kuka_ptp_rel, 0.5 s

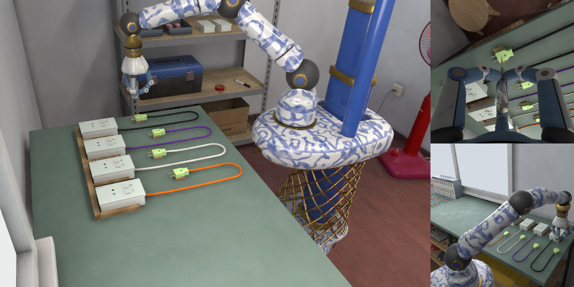R joints 43 47 35 68 -28 74 -135, 576 -243 101, -2 -3 -100, -59 81 -1, 7, tips 0 -10 131, 8 6 131, -12 6 131. Torso joints 429. Base. Camera 831 964 686, -36 -76 -54, -92 40 5

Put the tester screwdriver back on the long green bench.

PTP_REL {A1 0.72, A2 -1.64, A3 -0.04, A4 3.42, A5 -0.02, A6 -1.76, A7 0.75}
GRIP(0.0)
